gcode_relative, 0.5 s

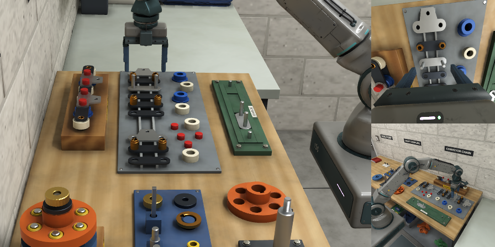R 595 -336 76, -1 -1 -100, -100 0 1, 89. Base. Camera 643 1259 698, -9 -89 -44, -100 8 5

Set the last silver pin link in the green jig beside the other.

G91 G1 X0.4 Y-0.1 Z-29.2
